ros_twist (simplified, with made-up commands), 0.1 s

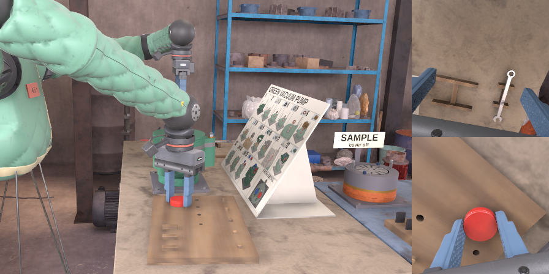R 564 -384 28, 0 0 -100, -76 64 0, 40. L 592 120 207, 0 0 -100, -6 100 0, 110. Camera 508 -1324 389, 12 97 -22, 99 -11 3

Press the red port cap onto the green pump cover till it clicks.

right_twist: {linear: {x: 0.000, y: 0.000, z: 0.000}, angular: {x: 0.00, y: 0.00, z: 0.00}}
right_gripper: {position: 0.030}
left_twist: {linear: {x: 0.000, y: 0.000, z: 0.000}, angular: {x: 0.00, y: 0.00, z: 0.00}}
left_gripper: {position: 0.110}
